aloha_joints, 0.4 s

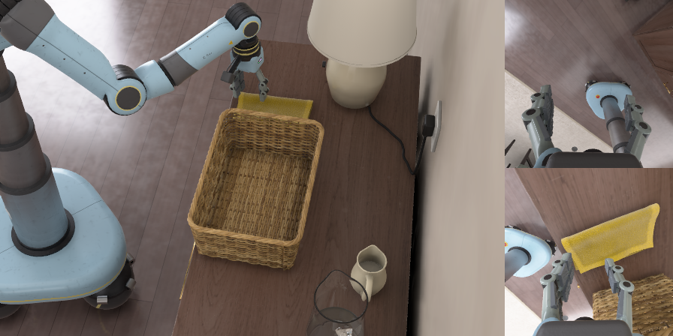R joints 28 20 79 15 -104 -33, 516 -407 903, 4 -7 -100, 46 -88 8, 54. L joints 27 0 89 0 -115 0, 501 241 924, 0 0 -100, 0 -100 0, 104. Torso joints 537. Camera -306 -1579 2373, 36 51 -78, 81 -58 -1
[0.469, 0.000, 1.558, 0.000, -2.013, 0.000, 1.00, 0.485, 0.352, 1.384, 0.256, -1.823, -0.571, 0.52, 0.537]

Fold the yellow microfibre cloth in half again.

[0.468, 0.000, 1.559, 0.000, -2.013, 0.000, 1.00, 0.463, 0.309, 1.433, 0.169, -1.850, -0.798, 0.52, 0.537]
